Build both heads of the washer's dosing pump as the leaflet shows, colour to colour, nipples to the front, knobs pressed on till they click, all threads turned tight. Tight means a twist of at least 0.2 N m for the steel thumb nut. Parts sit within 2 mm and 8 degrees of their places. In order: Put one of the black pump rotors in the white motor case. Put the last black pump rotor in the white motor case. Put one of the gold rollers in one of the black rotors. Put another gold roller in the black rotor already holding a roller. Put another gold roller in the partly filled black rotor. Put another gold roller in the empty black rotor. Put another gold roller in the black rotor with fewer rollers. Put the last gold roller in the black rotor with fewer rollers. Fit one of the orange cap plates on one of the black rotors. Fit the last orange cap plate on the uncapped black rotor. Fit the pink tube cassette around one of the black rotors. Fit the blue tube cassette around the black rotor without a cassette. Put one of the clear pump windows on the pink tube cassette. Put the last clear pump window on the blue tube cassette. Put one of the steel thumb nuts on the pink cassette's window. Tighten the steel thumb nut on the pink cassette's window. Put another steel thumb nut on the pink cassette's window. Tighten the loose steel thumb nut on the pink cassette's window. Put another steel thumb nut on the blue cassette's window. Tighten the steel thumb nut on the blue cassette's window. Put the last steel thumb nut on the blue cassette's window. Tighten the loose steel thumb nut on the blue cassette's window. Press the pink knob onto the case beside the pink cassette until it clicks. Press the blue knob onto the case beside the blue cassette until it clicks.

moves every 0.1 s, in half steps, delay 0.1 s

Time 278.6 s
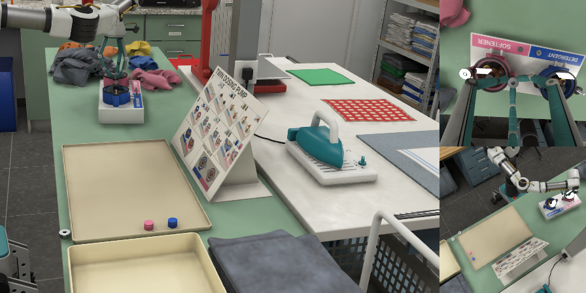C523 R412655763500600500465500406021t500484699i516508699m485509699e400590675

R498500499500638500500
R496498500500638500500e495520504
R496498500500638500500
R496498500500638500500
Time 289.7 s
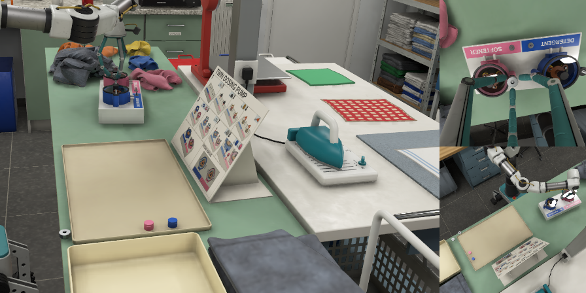C523 R412655762500600500475500403033t500477699i520511700m480512700e401590674

R497498501500364500500
R496498502500364500500
R497498501500364500500
R497498501500364500500
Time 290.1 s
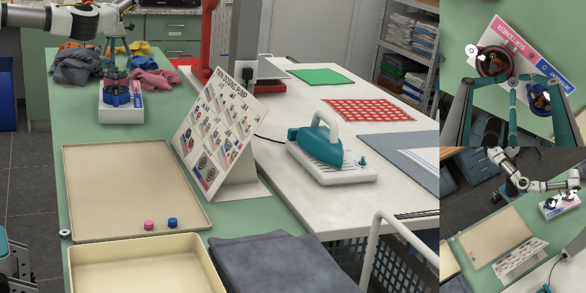C523 R412655762500600500552500414033t500477699i520511700m480512700e401588674

R497498501500364500500
R497498501502364501500
R497498501502364501500
R497498501502364501500
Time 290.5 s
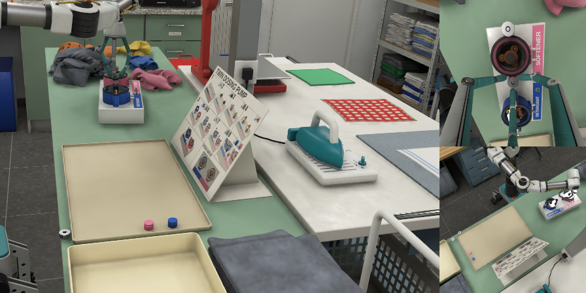C523 R412655762500600500597500477033t500477699i520511700m480512700e401586674

R497496501500364500500
R497498501500364500500
R497498501500364500500
R497498501500370500500
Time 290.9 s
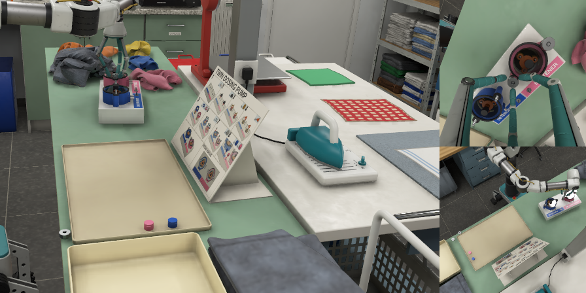C523 R412655762500600500584500553033t500477699i520511700m480512700e402585674

R497498501500408500500
R497498501500450500500
hold
hold
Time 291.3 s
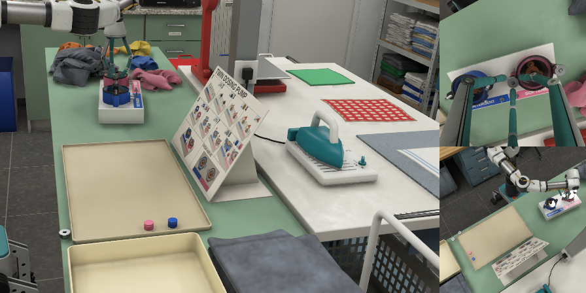C523 R412655762500600500556500583033t500477699i520511700m480512700e402584674

hold
Rt500502500i496498499m502498500
Rt500505500i494497499m504497500
Ri495497500m504497500
Rt500505500i500500501m504498500
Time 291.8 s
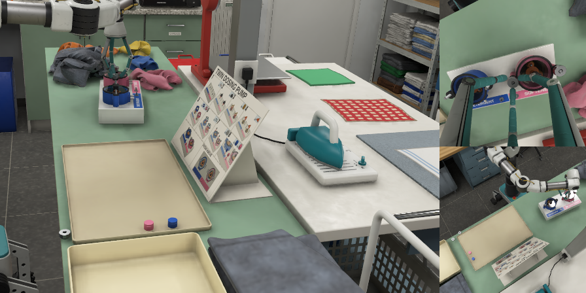C523 R412655762499600500556500583025t500481699i516509699m483510700e402584674

Rt500505500i501500500m501500500
Rt500501500i498499499
Rt500503498i492496497m507496497
Rt500507497i487493496m512492496
R497498501500508500500t500509497i487493496m513492495
R497498501500546500500t500507498i490495497m510494497e498512503
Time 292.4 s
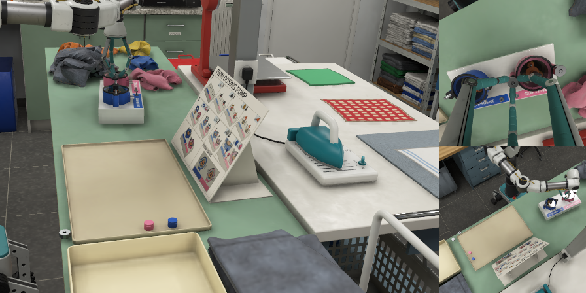C523 R412655762499600500557500582021t500484699i515508699m485509699e402584674

R496498500500588500500
R496498500498620499500i489496497
R496498500498634499500m509493497
R497498501498638499500
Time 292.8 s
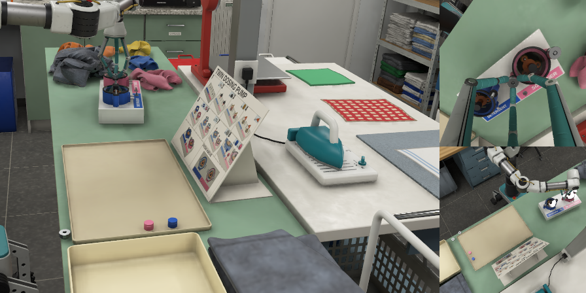C523 R412655762500600500593500537021t500484699i516508700m485509699e401586674

R497498501500638500500
R497498501500638500500t500507498i487495496m511491496
R497498501500638500500t500506498i489496496m509492496
R496498500498638499500
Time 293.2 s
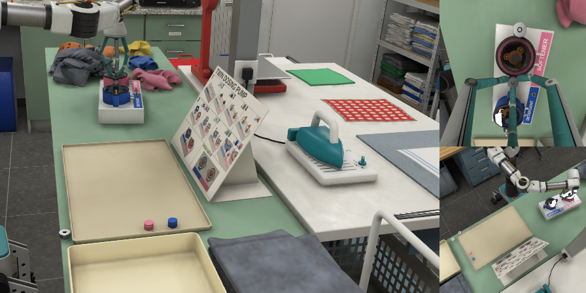C523 R412655763500600500591501458021t500484699i515508699m485508699e401587674

R496498500498638499500
R496498500498638499500t500507498i488496497e496514502
R496498500500638500500t500508498i486496496m511492496
R496498500500638500500t500510497i485495495m512491495
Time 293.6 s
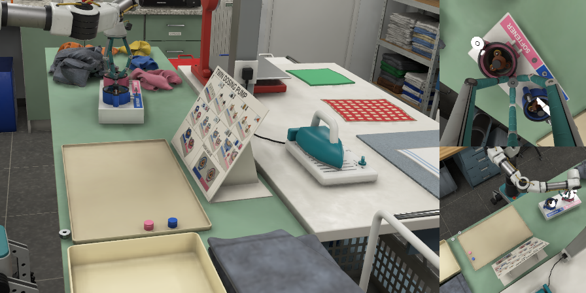C523 R412655763500600500533500406021t500484699i516508699m485508699e401589674

R496498500500638500500i484494495m513490495
R496498500498638499500
R496498500498638499500i485495495
R495498501500638500500m513491495
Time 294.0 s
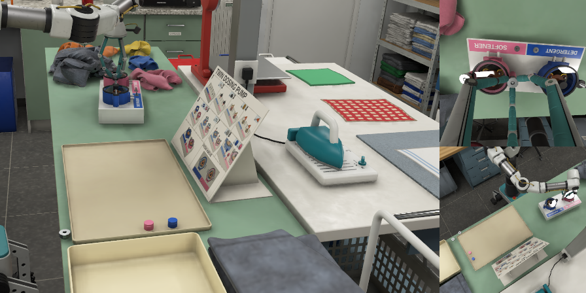C523 R412655762500600500454500411021t500483699i515508699m485508699e401590674

R495498501500638500500
R496496500500638500500e496518502
R495496501500638500500
R495498501500638500500
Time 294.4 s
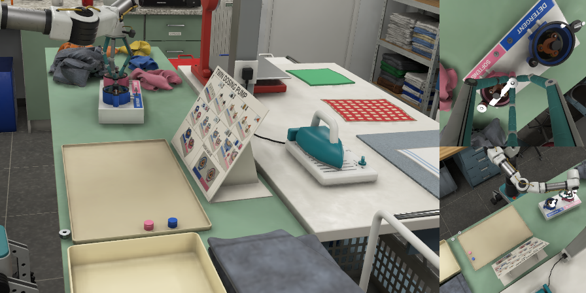C523 R412655762500600500404500472021t500483699i515508699m485507699e400593674

R495498501500638500500
R495498501500638500500
R496498502498638499500
R496498502500638500500
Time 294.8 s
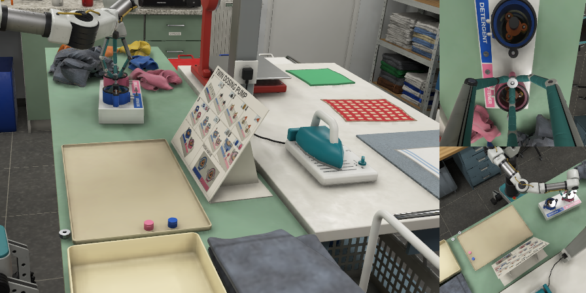C523 R412655762500600500413500550021t500483699i514508699m485507699e400595674

R497498501500638500500
R497498501500638500500
R497498501500630500500
R497496501500594500500e494514506
